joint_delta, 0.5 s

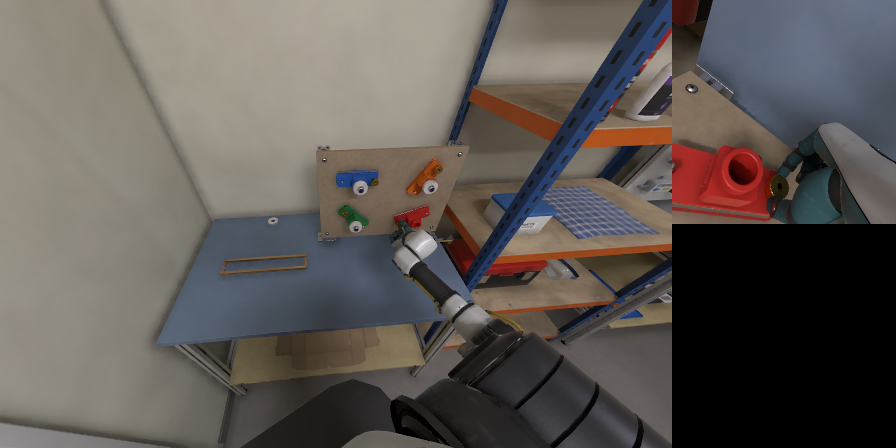R joints -1 40 84 10 -38 -144, 501 -591 945, 91 -42 0, -2 -3 -100, 11, tips 14 28 125, 16 63 125, 7 45 75, -9 41 66, -21 39 59. Torso joints 434. Base. Head -30 42. Camera 64 -47 1544, 64 -37 -67, -50 -87 0

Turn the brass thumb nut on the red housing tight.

R500500500500500500504t490499500i510503500m500500500r500500500l500500500 B500500500
